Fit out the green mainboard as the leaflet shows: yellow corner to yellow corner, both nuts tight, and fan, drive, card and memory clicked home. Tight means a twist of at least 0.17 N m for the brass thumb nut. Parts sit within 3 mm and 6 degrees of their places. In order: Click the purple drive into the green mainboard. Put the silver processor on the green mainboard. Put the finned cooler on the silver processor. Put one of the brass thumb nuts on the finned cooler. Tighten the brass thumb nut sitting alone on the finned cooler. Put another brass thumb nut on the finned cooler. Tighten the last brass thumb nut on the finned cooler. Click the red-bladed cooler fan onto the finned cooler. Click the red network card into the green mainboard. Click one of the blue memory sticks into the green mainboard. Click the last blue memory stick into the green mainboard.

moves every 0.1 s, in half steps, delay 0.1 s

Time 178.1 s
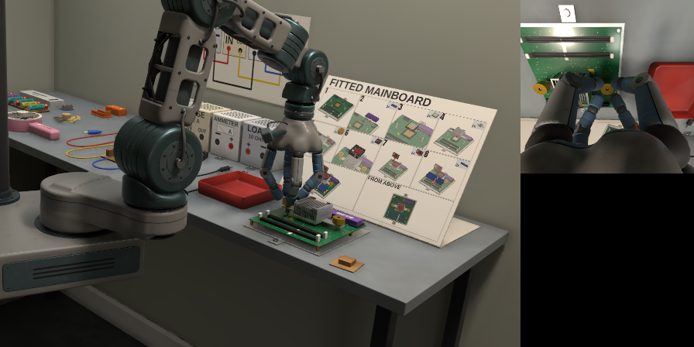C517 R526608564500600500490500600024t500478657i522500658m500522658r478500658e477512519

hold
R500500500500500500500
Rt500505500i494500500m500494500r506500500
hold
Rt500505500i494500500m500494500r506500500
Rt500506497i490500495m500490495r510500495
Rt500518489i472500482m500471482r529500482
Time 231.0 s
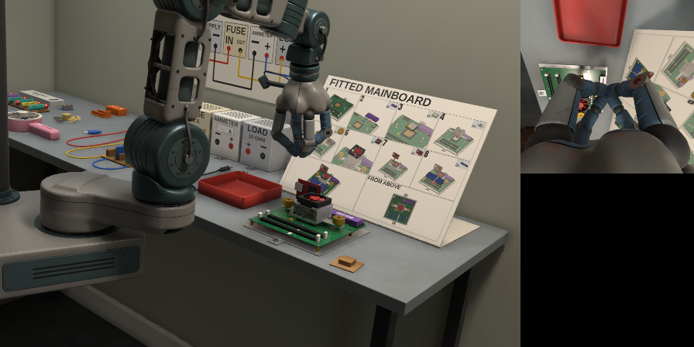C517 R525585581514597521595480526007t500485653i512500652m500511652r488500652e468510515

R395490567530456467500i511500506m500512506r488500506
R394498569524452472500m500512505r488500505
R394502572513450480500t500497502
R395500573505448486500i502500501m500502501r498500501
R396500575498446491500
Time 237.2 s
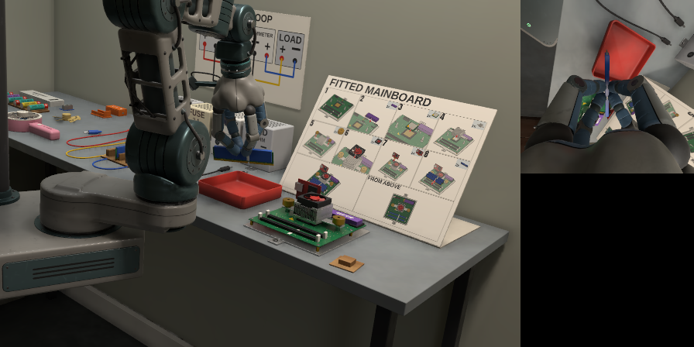C517 R504587570515597519589479540010t500485657i514500657m500514657r485500657e457513497

R589504406485538514500e510482536
R588510407483534518500
R578526420485526517500
R564540439488520514500
R536548462492512509500
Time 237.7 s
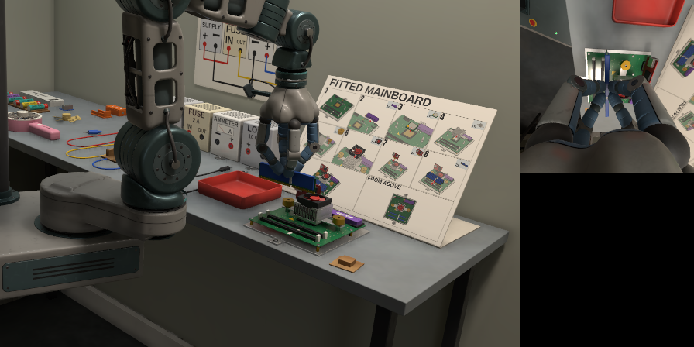C517 R525591546504600503599496513010t500485657i514500657m500514657r485500657e465510507

R516550485
R504544499
R501536502
R500520500
R498506501
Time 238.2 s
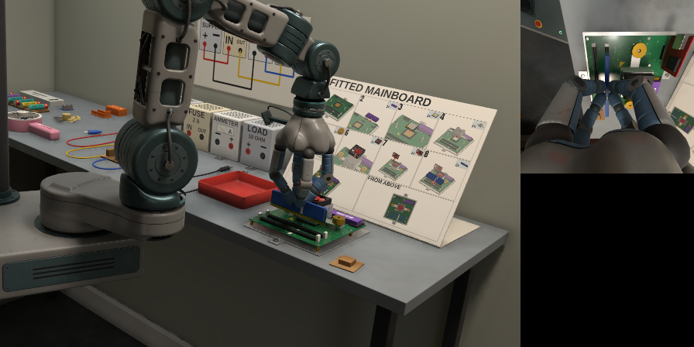C517 R529602543501600500600499510010t500485657i514500657m500514657r485500657e470511510

hold
hold
R498500501500500497500
R498502504501498494500
hold
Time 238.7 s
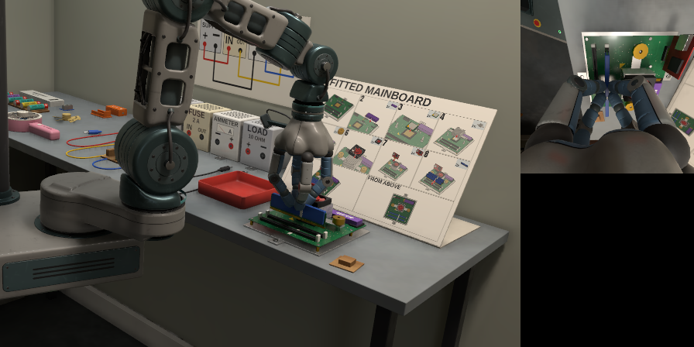C517 R529603543502600500599498510010t500485657i514500657m500514657r485500657e469510509

R498504501
hold
hold
hold
R500498500499500496500
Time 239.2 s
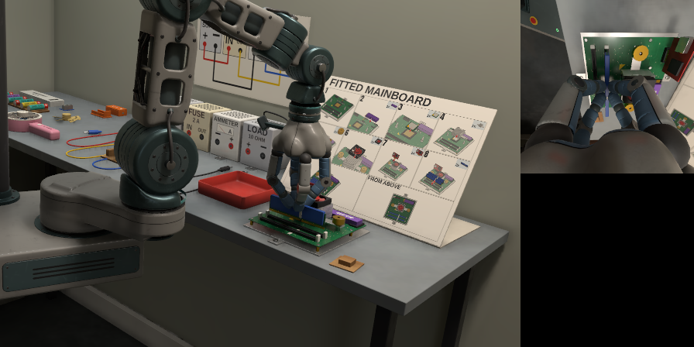C517 R529603543504600501599496511010t500485657i514500657m500514657r485500657e469510509

R498498501497500492500
R498500501
R498504501498500497500
R498506501
R497506502500500500500
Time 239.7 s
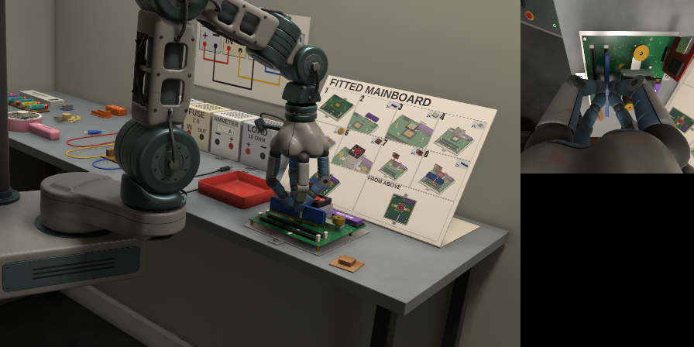C517 R528604543508600499599492511010t500485657i514500657m500514657r485500657e467510509

R500508500502500503500
R502510499504500505500
R502510499504500505500
R502512499504500505500
R502510499
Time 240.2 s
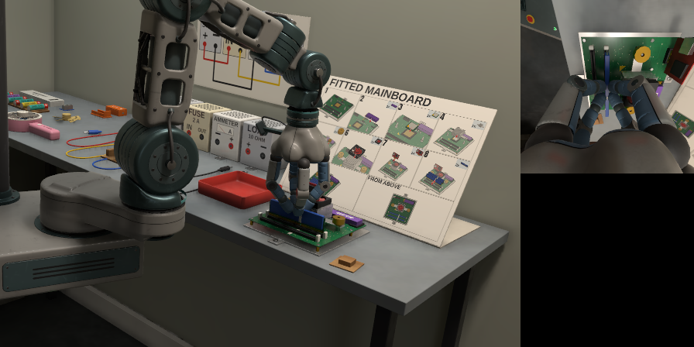C517 R529606543504600501599496511010t500485657i514500657m500514657r485500657e469511509

R502508499
R500504500
hold
hold
R500506500t500516491i475499484m500474483r526499483
R500512500t500526483i462500470m500461468r539500469
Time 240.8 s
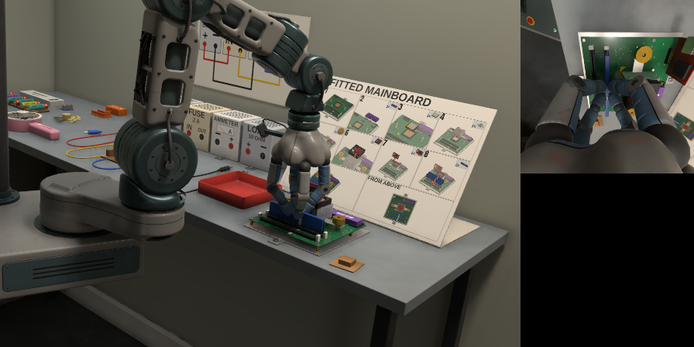C517 R529607543504600502599496511009t500486656i514500656m500514657r486500657e470511509

R500518500t500529479i458500463m500456461r543500462
R500524500m500457462
R500530500t500529479r542500464
R500532500i459500464
R500532500
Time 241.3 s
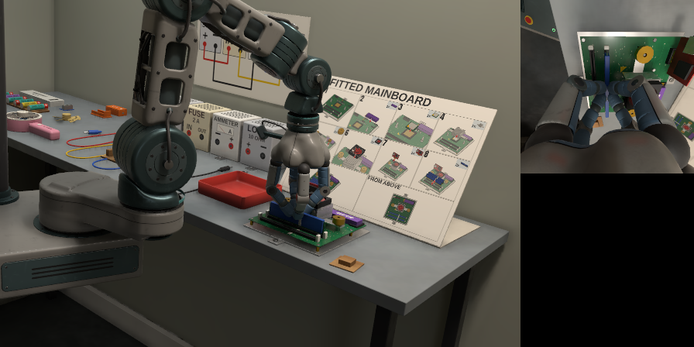C517 R529608543505600502599495511007t500487655i513500655m500513656r487500656e470510510

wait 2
R500530500
R500524500
R500516500
R500508500
R499502498
R499500498
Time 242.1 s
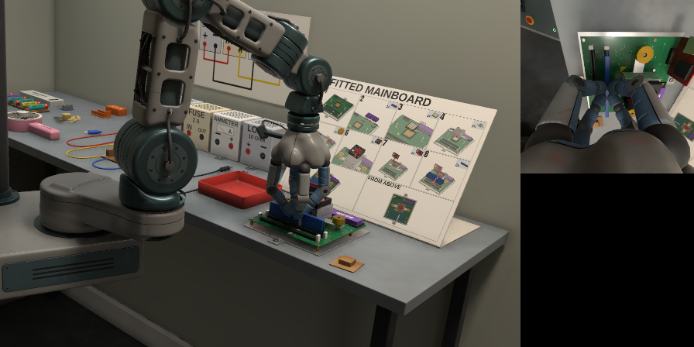C517 R529608543504600502599496511007t500487655i513500656m500513656r487500656e470511509

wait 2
Rt500515491i476500485m500476484r524500485
Rt500500501i500500501m500500501r499500500
Rt500498500i502500500m500502500r498500500
Rt500496500i504500500m500504500r496500500
Ri503500499
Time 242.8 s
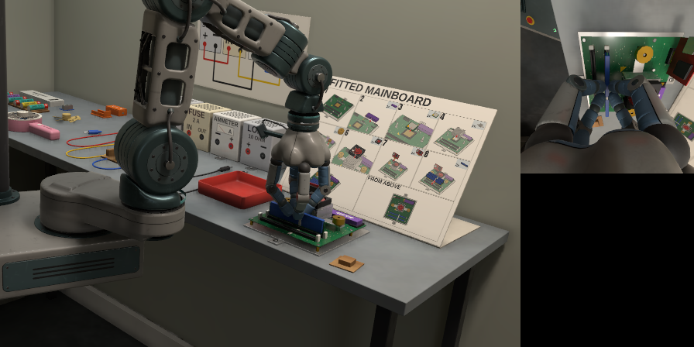C517 R529608543504600502599496511014t500483656i516500656m500516657r483500656e470511509

hold
hold
Rt500501500
hold
Ri502500500m500500499
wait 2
R498494501
R498488501
R500480500
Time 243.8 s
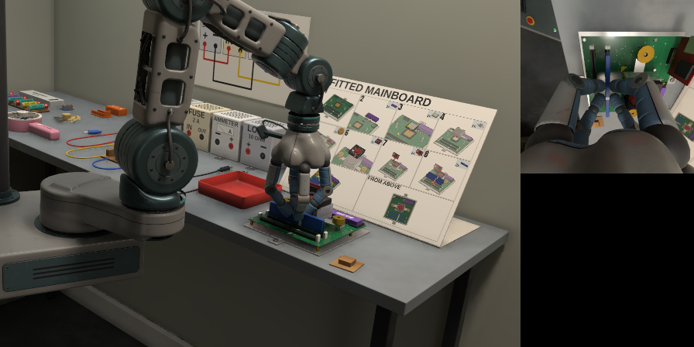C517 R528607543504600502599496511016t500483656i519500656m500518656r482500656e469511509

R500478500
R500484500t500498501i501500501m500502501r498500501
Rt500497501i502500501m500503501
Rt500496501r497500501
Rt500497501i502500501
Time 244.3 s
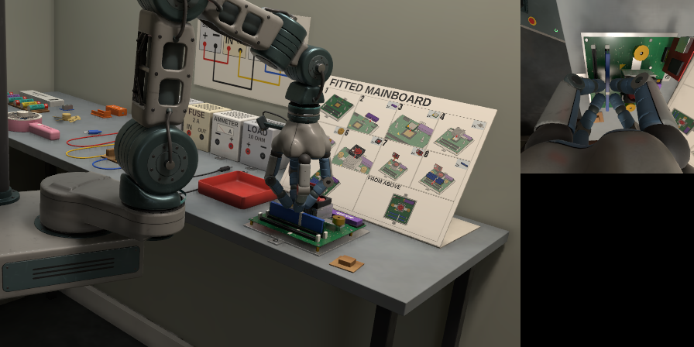C517 R528603543504600502599496511021t500480657i520500656m500520657r480500657e468510508

R500494500t500497501i502500501m500502501r497500500
R500464500500498497500i502500501r498500500
R496432505502494496500
R475416527506486488500
R452420549511478481500m500501500
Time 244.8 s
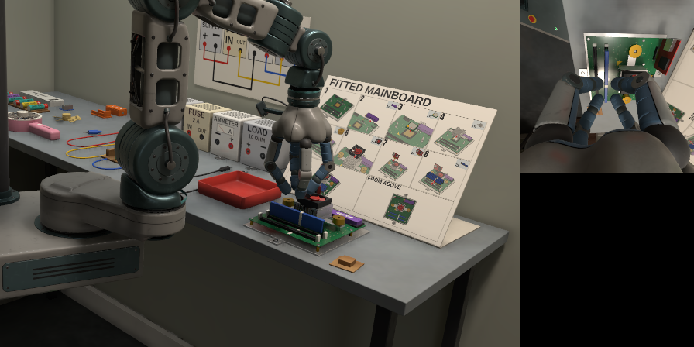C517 R527592545508600504598491515025t500478658i522500657m500522657r478500657e461510505

R431444571513472480500e450512445
R420472584512468483500
R415492590510464490500
R412498593508462494500
R413500594504460499500
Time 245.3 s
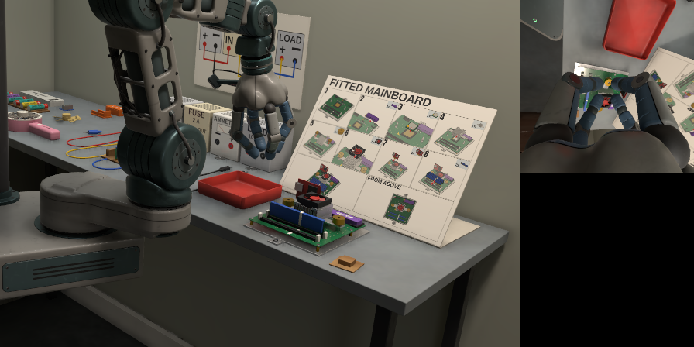C517 R506584567519597518588475542026t500478658i522500657m500522657r478500657e457514494

R413500594501456502500
R415502593500454503500
R415500593501454502500
R415500593504454499500
R414500591508452497500
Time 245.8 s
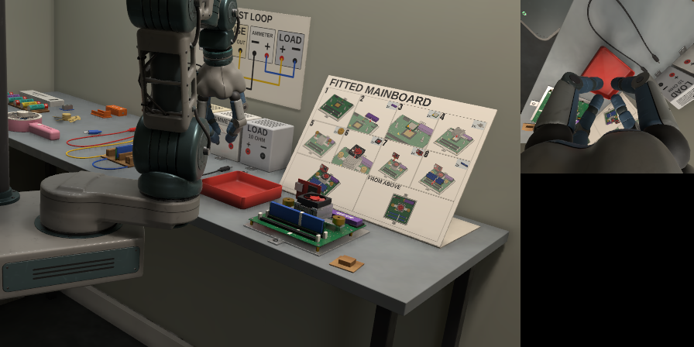C517 R483584591510596525564475573026t500478658i522500657m500523657r478500657e468514504

R414500591512452496500
R414500591515454496500
R415500593516456498500
R417500592512456499500
R417500592503458498500
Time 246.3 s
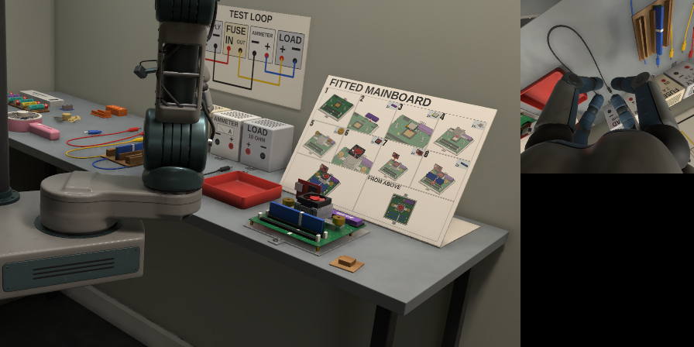C517 R458584618499593537524464590026t500478658i522500657m500523657r478500657e472512522

R415500596492460496500
R414500598475464494500
R416502597464466492500
R423506590463472491500
R433510577467478490500
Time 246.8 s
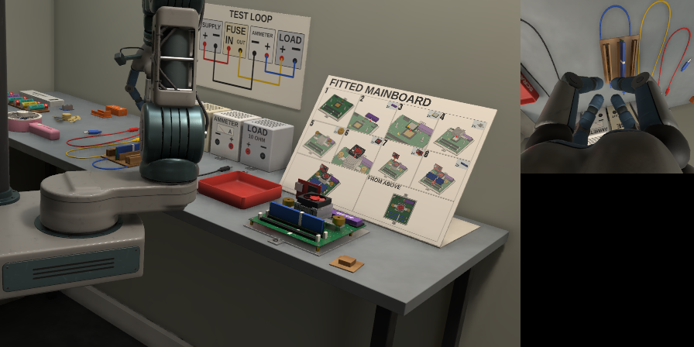C517 R438584640496599513496486599026t500478658i522500657m500523657r478500657e460512562

R452520552477484493500
R470530533484490495500
R488522514
hold
hold
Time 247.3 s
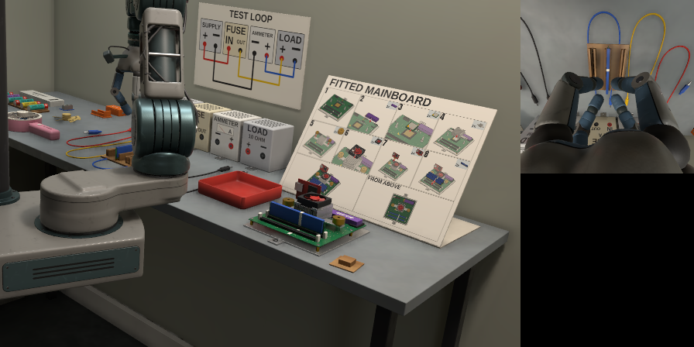C517 R430589648500600500487500599026t500478658i522500657m500523657r478500657e452517579

hold
R502528503
R502556503500504500500
R502566503500506500500
R500562500e501516512
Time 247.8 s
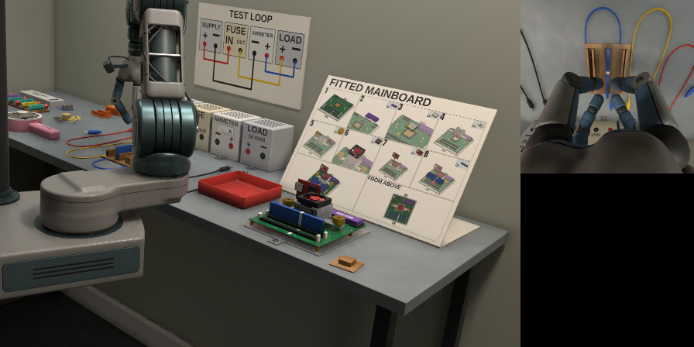C517 R431598648500600500489500599026t500478658i522500657m500523657r478500657e452518581

R499552498
R502544499
R500534500
R500526500500502500500
R500514500
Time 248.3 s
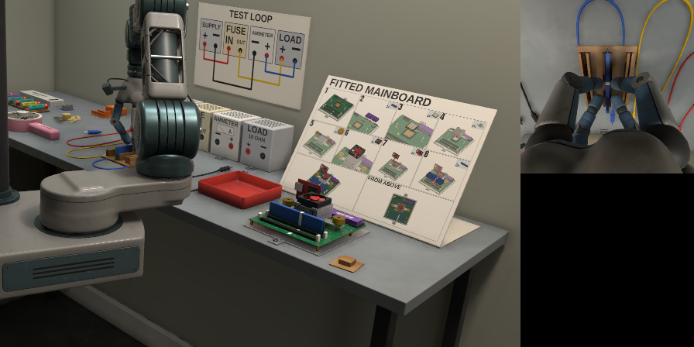C517 R430609648500600500490500600026t500478658i522500657m500523657r478500657e452521583

hold
R500500500
hold
Rt500505500i495500500m500495500r504500500
R500500500500498500500
Rt500506500i495500500m500495500r505500500
R498502501501498502500t500506500i495500500m500495500r505500500
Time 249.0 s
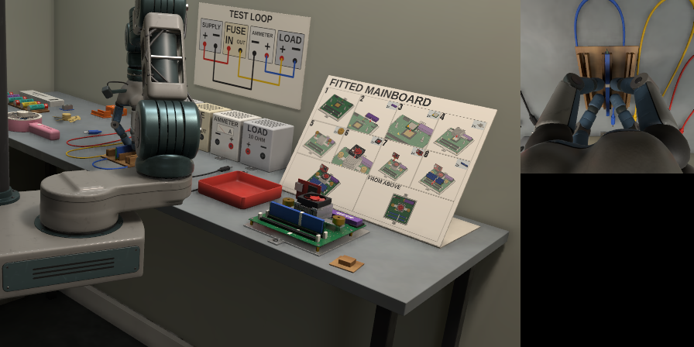C517 R430610648500600500490500599018t500482658i519500657m500519657r480500657e452521584

Rt500506500i495500500m500495500r505500500
R500500500500500500500t500500499i499500500m500495500r505500500
Rt500504498i495500498m500496498r504500498
Rt500507496i489500494m500490494r509500495
Rt500512494i484500491m500485491r514500492
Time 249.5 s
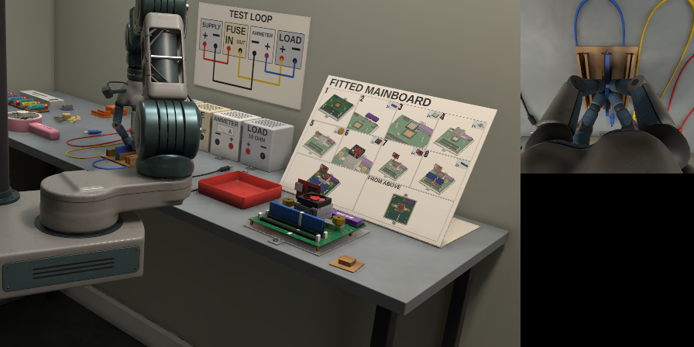C517 R430610648500600500489500599013t500484658i516500658m500516658r484500658e452521584

R500496500t500509496i487500493m500487493r511500494
R500478500t500507496i490500495m500491495r508500495
R500456497503498500500t500507497
R505432494510494503500
R512418483518488504500
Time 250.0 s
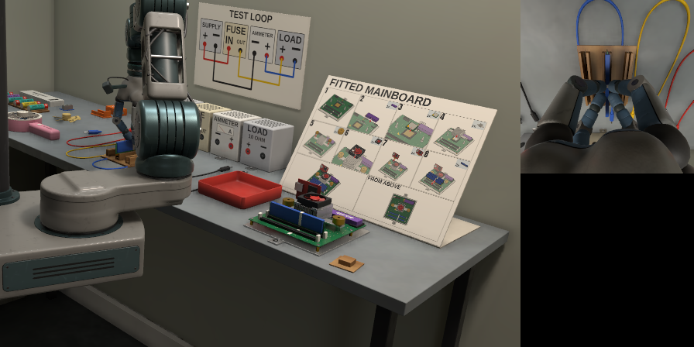C517 R430604648499600502488498599011t500485657i515500657m500515657r485500656e453518579

R536420455532480506500
R560434427545474506500
R577458406547470499500
R582482400541468491500t500508496i488500494m500489494r511500495
R582496400527466482500t500509495i486500492m500487493r512500494
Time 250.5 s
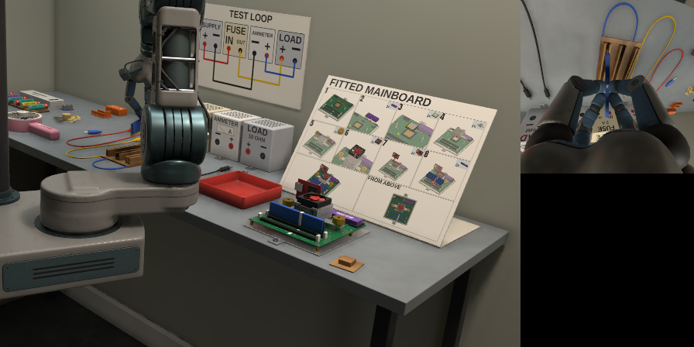C517 R444588633494594535468465588011t500485657i515500657m500515657r485500656e468510538

R585500400509466476500t500510495r513500494
R581500402491464472500
R581500405478462471500m500487493
R584500406472460473500
R585500404472460476500
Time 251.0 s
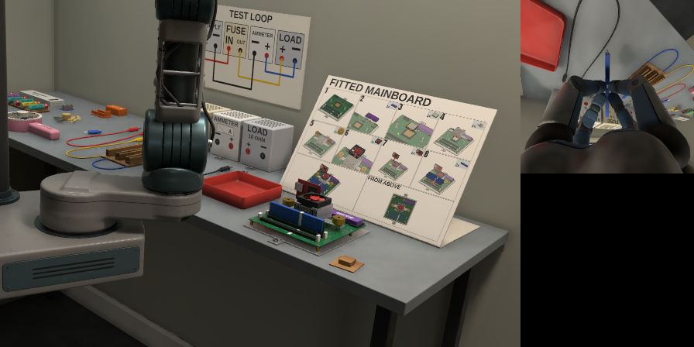C517 R466587607502594534434475571010t500486657i515500657m500515657r485500657e471512513

R584500403474458479500
R584500403478458481500
R584500403482458483500
R584500403485458484500
R584500403485458487500
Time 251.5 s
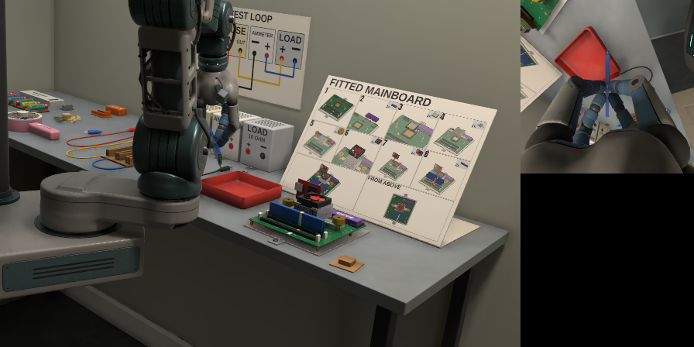C517 R488587581508598519409500542010t500486657i515500657m500515657r485500657e463514498

R584500403481460489500
R586500402482462493500
R587500403482466499500
R587504403481468505500
R583510408480470510500
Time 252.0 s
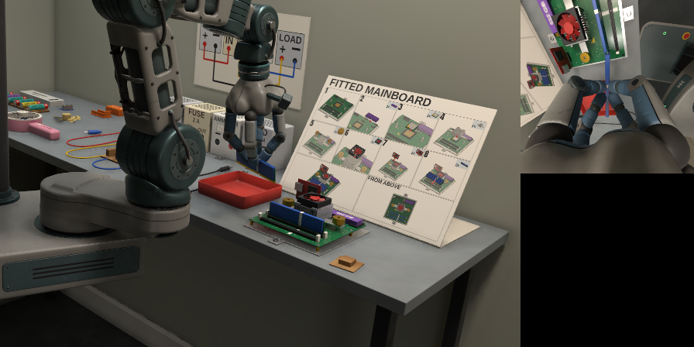C517 R513588552508599507400507505010t500486657i515500657m500515657r485500657e456512499

R572526420484476512500
R558540438489482511500
R535550463493490508500
R515550486
R503544498497500500500
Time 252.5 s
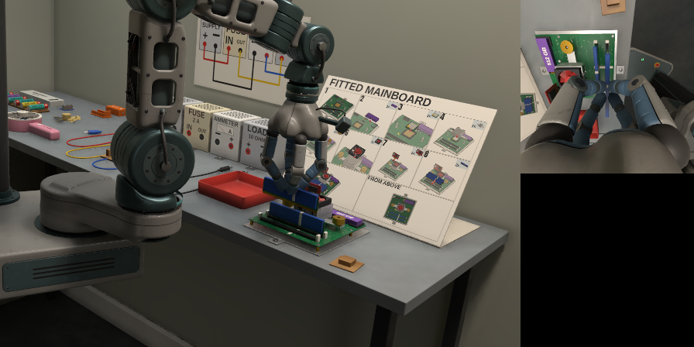C517 R525597538498600500400498490010t500486657i515500657m500515657r485500657e466510506

R500534500
R500520503
Rt500506497i490499495m501491496r508499496
Ri490499495m501491496r508499496
Ri490499495m501491496r508499496
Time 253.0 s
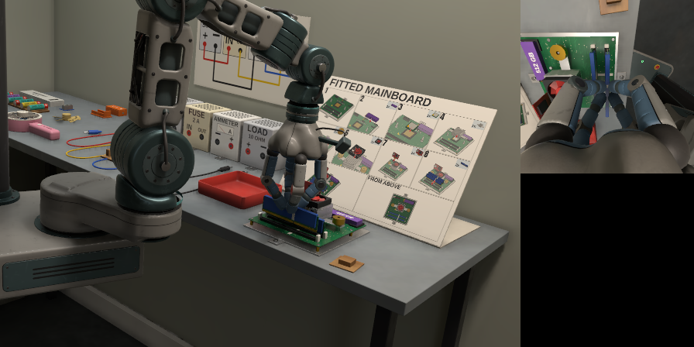C517 R525603538499600499400499490010t500485657i515500657m500515657r485500657e467510507

Ri490499495m501491496r508499496
R502500499504498502500
R503502498506498505500
R502506496505498506500
R502508499
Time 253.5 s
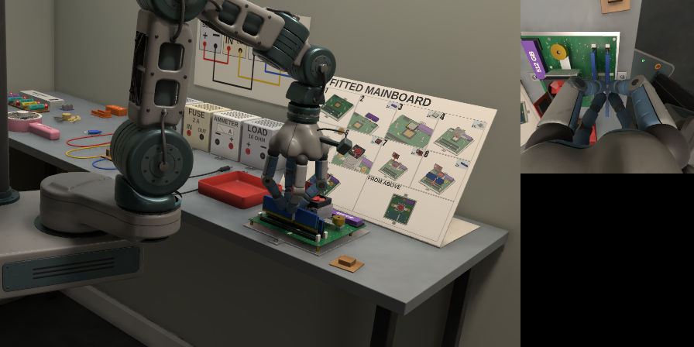C517 R525603538497600501401497489011t500485657i515500657m500515657r485500657e469511507

R502506499500500500500
R502506499
R500508500498500497500
R498510501496500495500
R498510501496500495500t500507496i489499494m501489494r510499494
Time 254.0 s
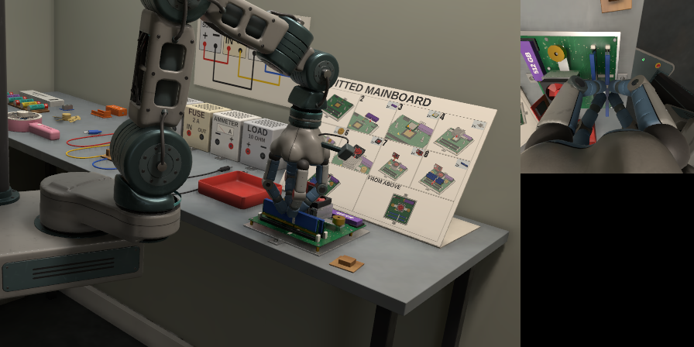C517 R525605538497600500401497489011t500485657i515500657m500515657r485500657e469511507

R498510501498500497500t500507497i490499495m501491495r509499496
R498510501i490499495m501491495r508499496
R498508501499500498500i490499495m501491496r508499496
Ri489499495m501490495r509499496
Rt500508496i488499494m501488494r510499495
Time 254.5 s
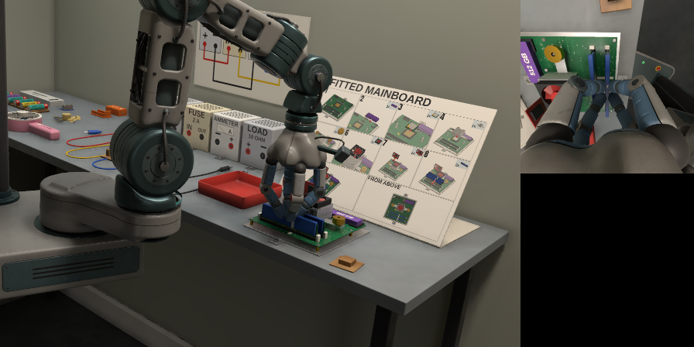C517 R525607538500600499401500489011t500486657i515500657m500515657r485500656e469510507

Rt500509496i486499493m501487493r512499494
Rt500509495i486499492m501486492r512499493
R501506502t500512494i481499489m501482490r517499491
R501508502t500522486i468499477m501468478r530499479
R500512500t500530478i457499463m501458464r541499465
R500518500i457499463m501458464r541499465
R500524500i458499463m501459464
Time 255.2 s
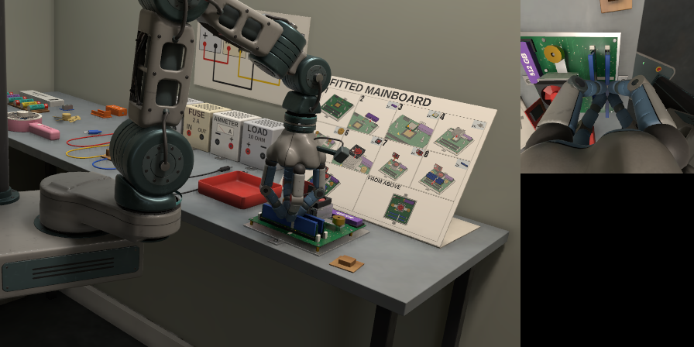C517 R525608538500600499401500489007t500487656i513500656m500513656r487500655e469510507

R500530500t500529479i458500464m500459464
R500534500
hold
hold
hold
hold
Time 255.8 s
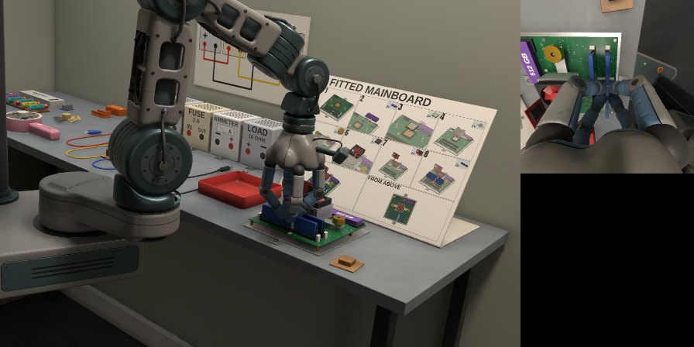C517 R525608538501600500401501489007t500487655i513500656m500513655r487500655e469510507

R500526500
R500518500
R500510500
R499502498
hold
R499502498
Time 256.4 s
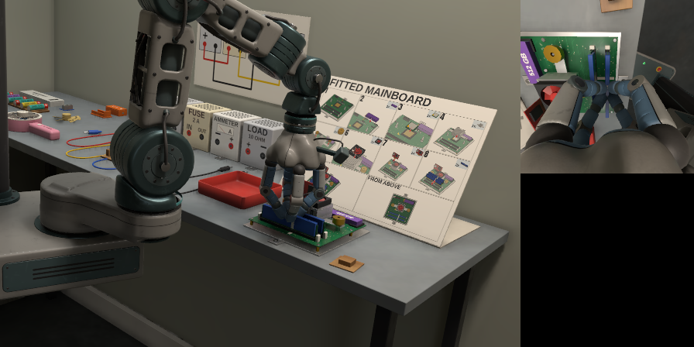C517 R525608538500600499401500489007t500487656i513500656m500513655r487500655e468511507

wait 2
Rt500516491i476500485m500477485r523500485
Rt500501500i501500500m500501500r501500500
Rt500498500i502500500m500502500r498500500
Rt500496500i504500500m500504500r496500500
hold
Rm500502500
Rt500496501r496500501
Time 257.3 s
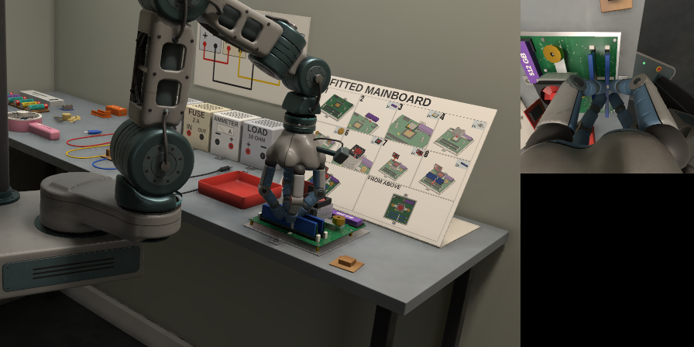C517 R525608538500600499401500489012t500486654i518500656m500518656r486500654e468511507

Rt500495501r495500501
hold
Rt500494502r494500502
hold
Rt500493503r493500503
Rt500492503r492500503
R497500502
R489500509t500491503r491500503
R481498515
R473496521t500491504r490500504
